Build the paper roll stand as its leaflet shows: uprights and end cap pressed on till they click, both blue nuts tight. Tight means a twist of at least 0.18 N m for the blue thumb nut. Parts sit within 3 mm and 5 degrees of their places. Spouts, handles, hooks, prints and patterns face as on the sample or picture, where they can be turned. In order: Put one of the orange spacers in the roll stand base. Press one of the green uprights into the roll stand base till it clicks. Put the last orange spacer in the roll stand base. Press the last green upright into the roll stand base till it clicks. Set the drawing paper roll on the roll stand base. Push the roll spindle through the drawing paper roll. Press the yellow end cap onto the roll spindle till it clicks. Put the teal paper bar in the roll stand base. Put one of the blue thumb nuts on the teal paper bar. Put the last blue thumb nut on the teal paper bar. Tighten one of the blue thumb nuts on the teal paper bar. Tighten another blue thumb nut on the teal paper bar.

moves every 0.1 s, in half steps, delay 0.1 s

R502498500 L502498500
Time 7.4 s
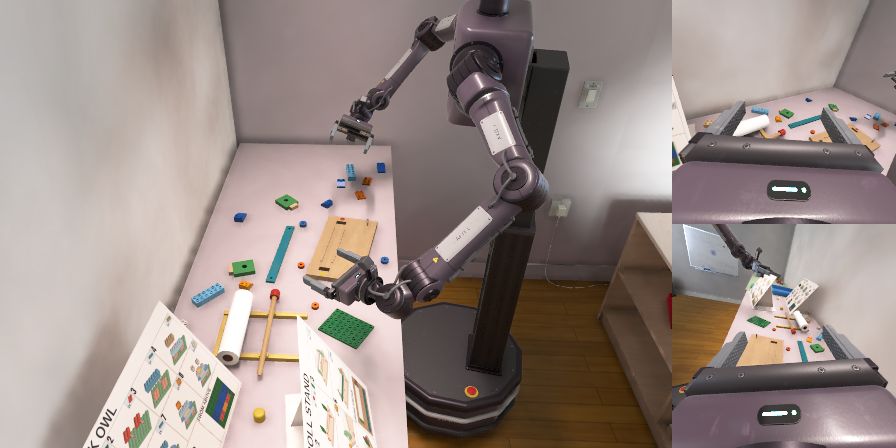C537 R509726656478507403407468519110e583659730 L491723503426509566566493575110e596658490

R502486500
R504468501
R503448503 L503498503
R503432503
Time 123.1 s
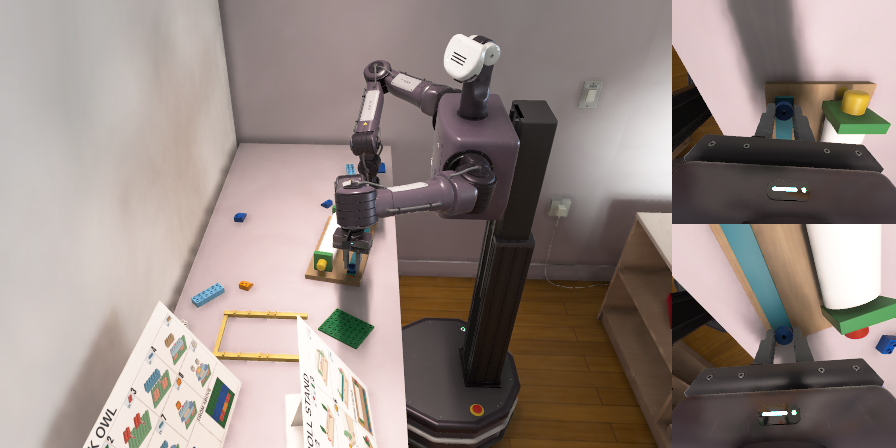C537 R525785632500600500419500558024e536684697 L511785570500600500409500540024e513682505

R501498498499604502500 L503498499500608500500e498476510
R501498498497604501500 L503498499500608500500
R501498498497606501500 L503498499500608500500e499472517
R501498498497606501500e505506503 L501498498500608500500
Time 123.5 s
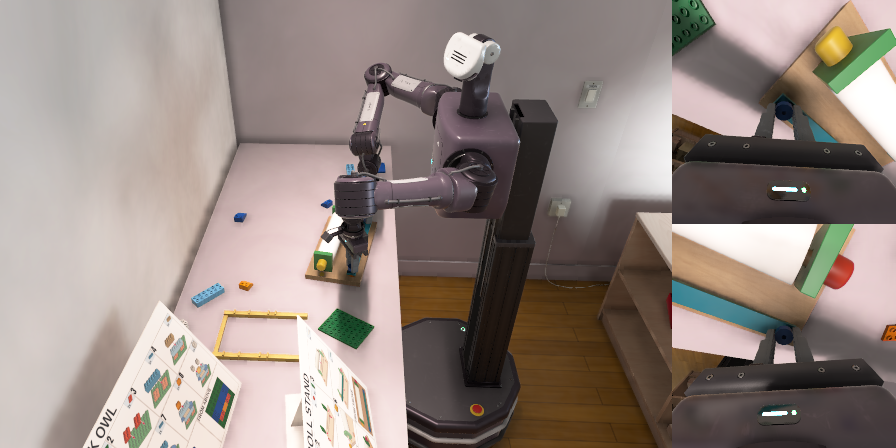C537 R525785632500600501495499600024e537688698 L511785570500600500477500597024e512675508

R501498498497604501500 L501498498500608500500
R501498498497604501500 L501498498502608501500
R501498498497604501500 L503498499502608501500e502494501
R501498498499604502500 L503498499500608500500
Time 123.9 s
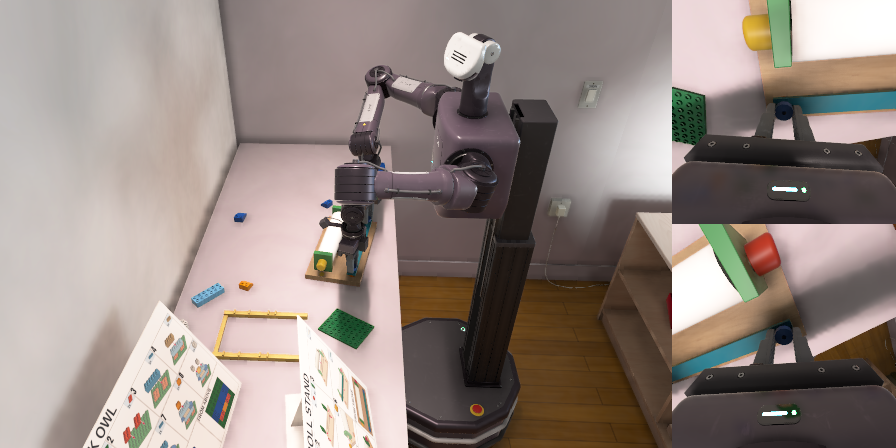C537 R525785632500600501559499580024e538689698 L511785570500600500546500589024e512671511

R503498499499606502500e506508505 L503498499502610501500e501506498
R503498499499606502500 L503498499502610501500
R503498499499604502500e505502504 L501498498500608500500e500500500
R503498499499604502500e498490499 L501498498500608500500e500504496
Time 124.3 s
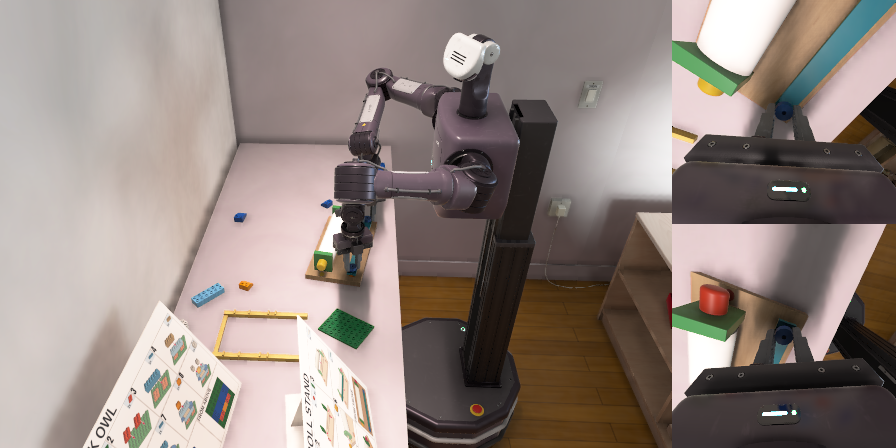C537 R525785632500600500599500514024e539691699 L511785570500600500597500526024e512670511

R501498498499604502500 L501498498500608500500e500508496
R503498499499606502500 L503498499500608500500e500502496
R503498499499606502500 L503498499500608500500
R503498499499604502500e504506502 L503498499500608500500e499498502
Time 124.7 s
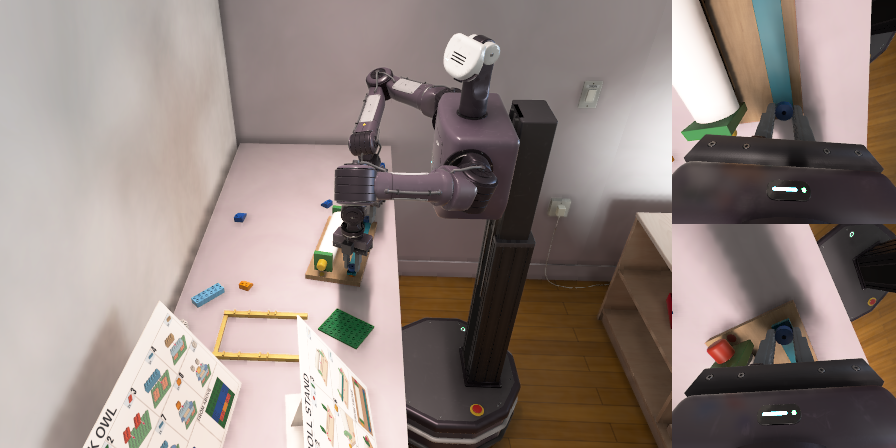C537 R525785632500600500579500439024e539691699 L511785570500600500585500447024e512671510

R503498499499604502500 L503498499500608500500
R501498498499604502500 L501498498500610500500
R501498498499598502500 L503498499500602500500e504458535
R501498498499562502500 L503498499500562500500
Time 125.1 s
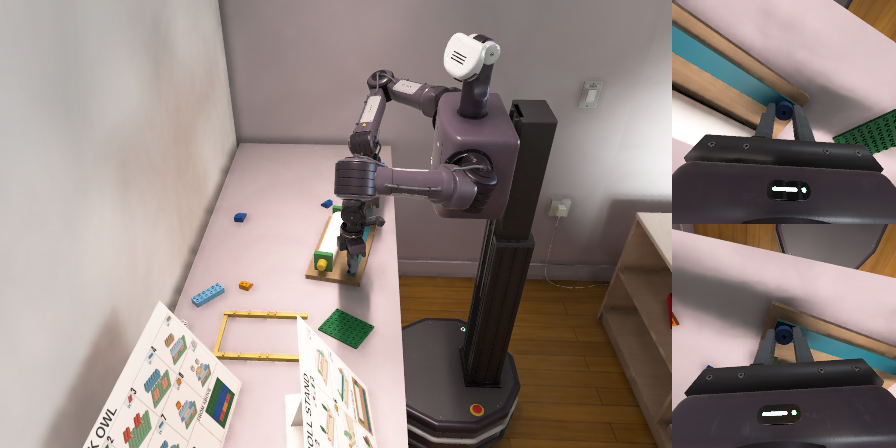C537 R525785632500600500504500400024e540694700 L511785570500600500511500401024e512666515

L503498499500522500500e502482514
hold
hold
hold
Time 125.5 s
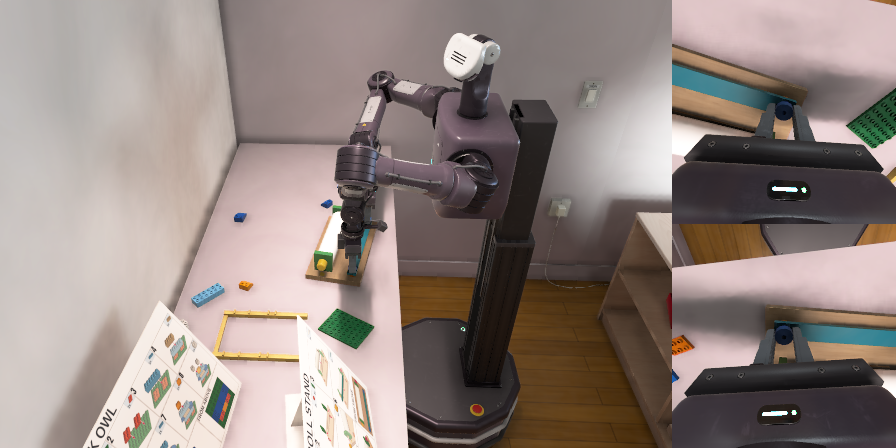C537 R525785632500600500495500400024e540694700 L511785570500600500501500400024e513663517

R501498498499498502512 L501498498500498500512
R501498498499488502500 L501498498500488500500
R501498498499450502500e497490496 L501498498500450500500
R501498498501412503500 L503498499500412500500
R503498499502394501500 L503500499500396500500
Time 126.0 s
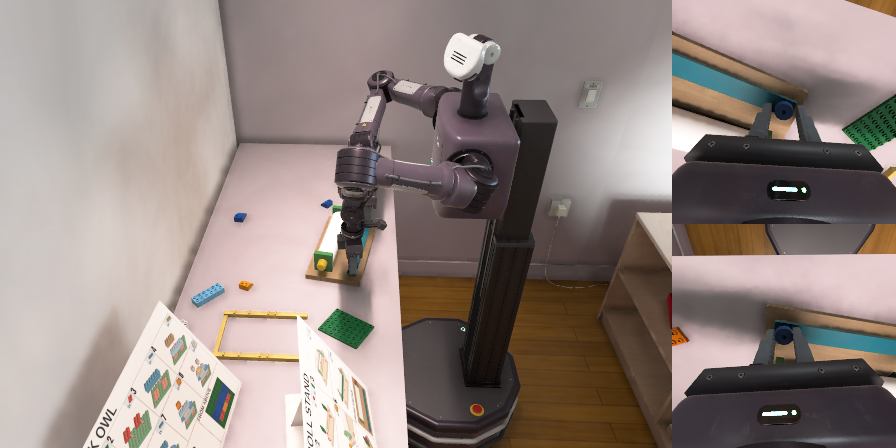C537 R525785632500600500521500402036e540692700 L511785570500600500527500404036e512666514

R503500499500390500500 L501500498502392501500
R503500499500390500500e495488496 L501498498502392501500
R503498499502390501500 L503498499500392500500
R501496498502390501500 L503498499500392500500e499524488
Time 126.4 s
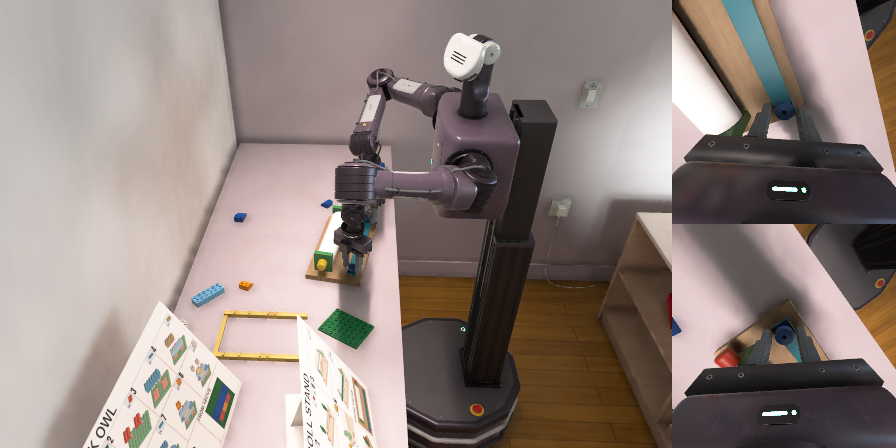C537 R525786632500600500580500441036e539691700 L511785570500600500583500445036e512671510

R501498498500390500500 L503500499500392500500
R503500499500390500500e495488496 L501500498500392500500
R502500501502392501500 L500500500500394500500
R500498500501392503500 L503498499500394500500
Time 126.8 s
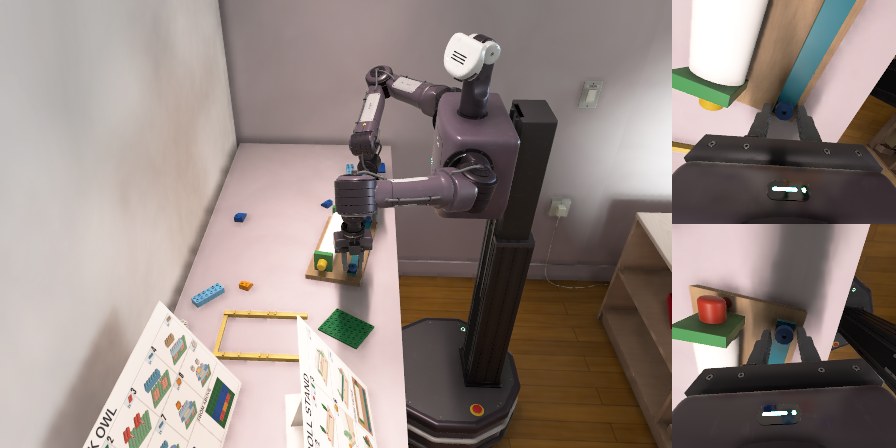C537 R525785632500600500595500530036e538688699 L511785570500600500594500533036e512678506

R503498499500390500500e495486496 L503498499500392500500
R503498499500390500500 L503498499500392500500e502518492
R503498499502390501500 L501500498500392500500
R501498498502390501500 L503500499500392500500
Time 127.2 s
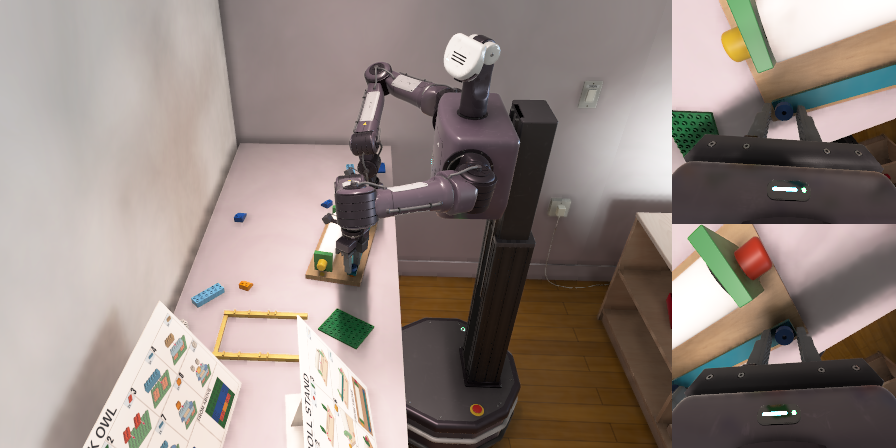C537 R525785632500600500552500586036e537686698 L511785570500600500550500587036e513682504

R501498498500390500500 L503500499500392500500
R503498499500390500500e497488496 L502498501500392500500
R503498499500390500500 L503498499500392500500
R503498499500390500500e494484493 L501498498499392502500e502516496
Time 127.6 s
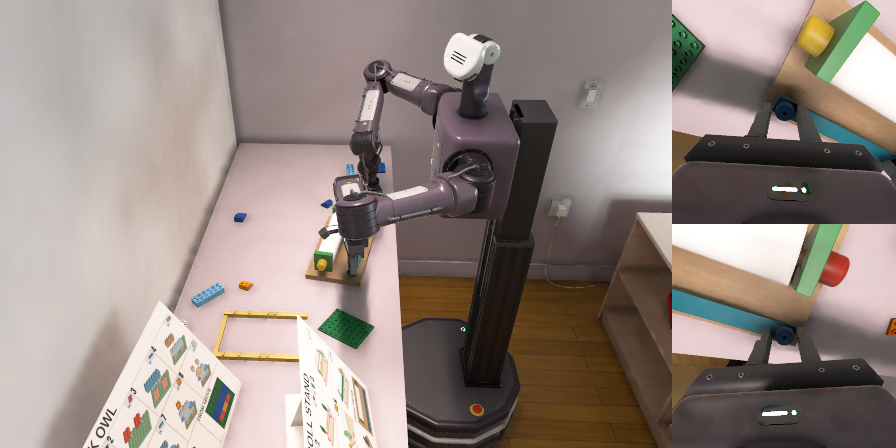C537 R525785632500600500471500596036e536683697 L511785570500600500471500596036e513687502

R503498499502390501500 L501500498500392500500e498494504
R503498499502390501500 L502498501500392500500
R501500498500390500500 L502498501500392500500e500506500
R500500500500390500500 L503500499500392500500e498496504
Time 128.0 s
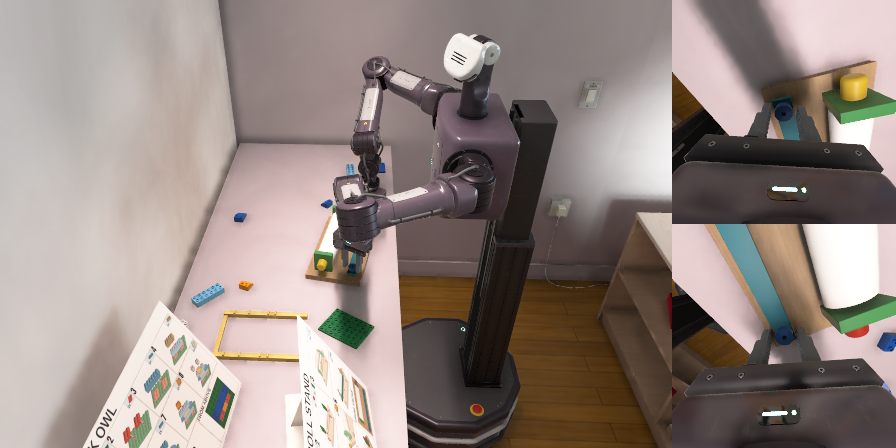C537 R525785632500600500406499534036e535679695 L511785570500600500406500535036e514689502

R500498500500390500500e503504504 L501498498500392500500e499494502
R503498499500392500500 L503498499500392500500
R503498499500392500479 L502498501500392500500e498496499
R501498498502390501500 L503500499500392500500
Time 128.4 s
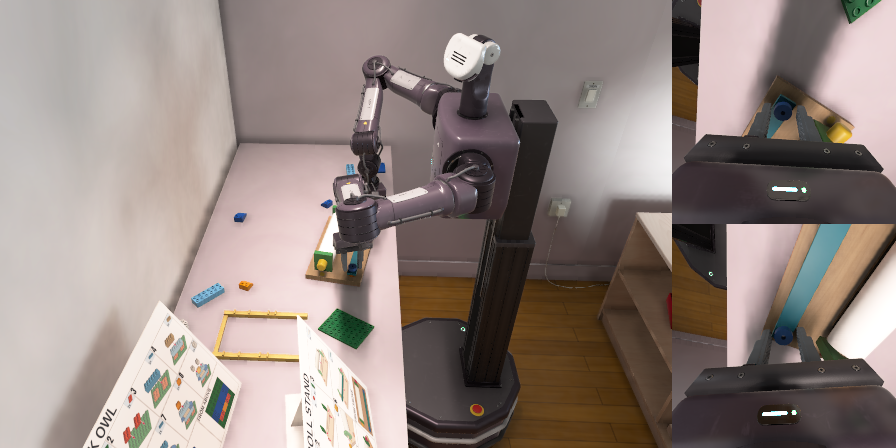C537 R525785632500600500407500463036e535679696 L511785570500600500407500464036e514689502

R503500499502396501500 L503498499500392500479e501508498
R502498501500436500500 L503500499502392501500
R501498498499478502500 L500498500502400501500
R501498498 L501500498500438500500
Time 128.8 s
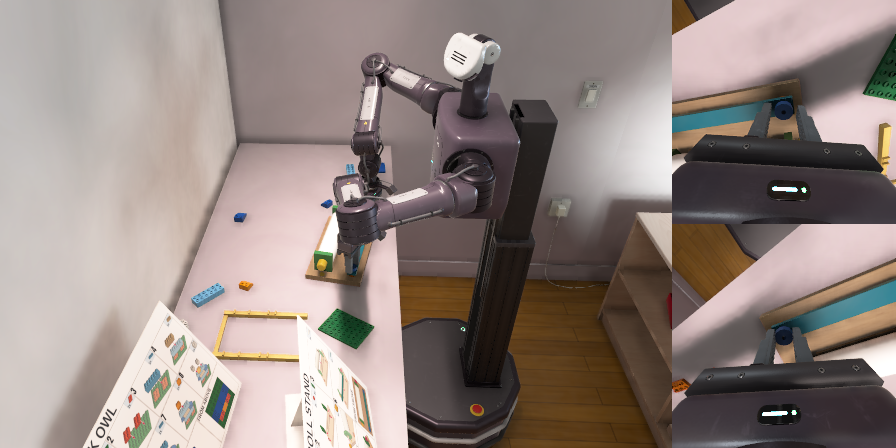C537 R525785632500600500453500412023e534677694 L511785570499600500471500404036e514692501

L501500498500478500500
L504500497500496500500
hold
hold
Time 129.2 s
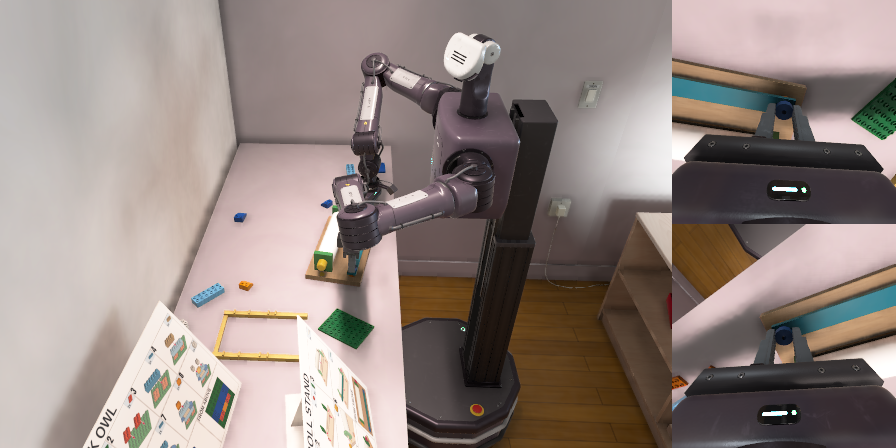C537 R525785632500600500453500411023e534677694 L511785570500600500490500401024e514692500

hold
hold
R501498498499546502500 L503500499500546500500e497488507
R501498498497592501500 L503500499500592500500
R501498498497608501500 L504500497500608500500
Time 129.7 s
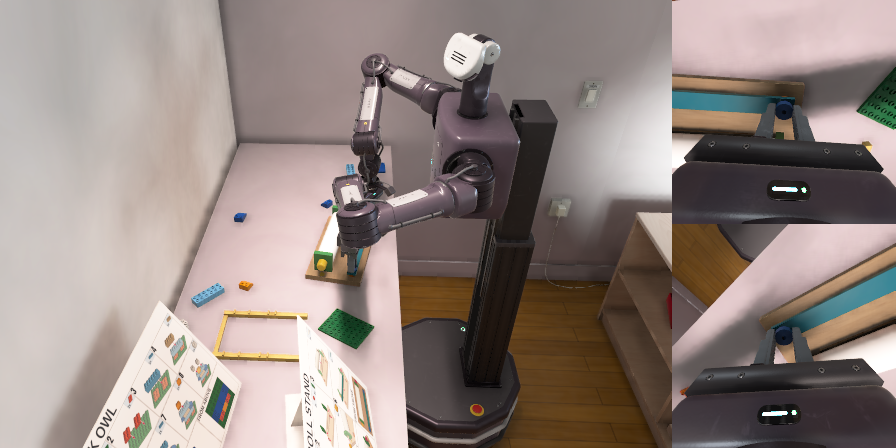C537 R525785632500600500427500432023e534678695 L511785570500600501457500410024e514690501

R501498498497610501500e506512507 L502500496500608500500e494478508
R501498498497612501500 L502500496499608502500
R503498499497610501500 L502500496499608502500
R503498499497610501500 L502500496499610502500e496478514
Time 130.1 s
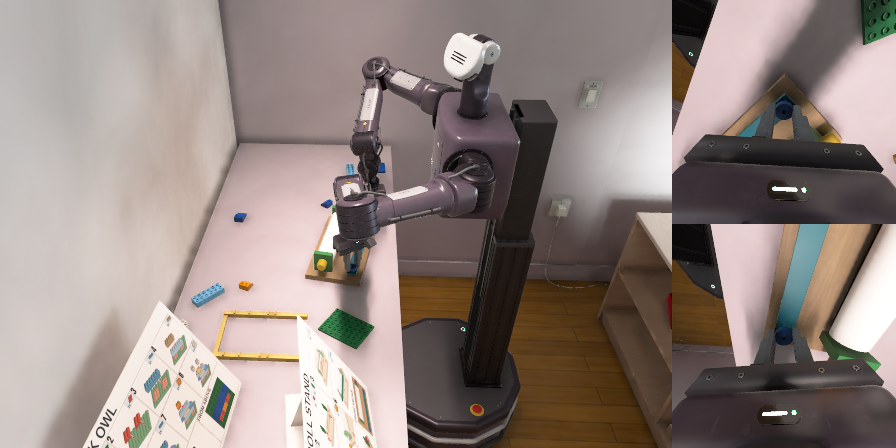C537 R525785632500600500400500499023e535680696 L511785570500600501408500460024e513687502

R503498499499610502500 L502500496499608502500
R503498499500610500500e503514504 L502500496499608502500
R503498499498610499500 L502500496499608502500
R503498499497610501500e506510505 L501500498501608503500e497474516
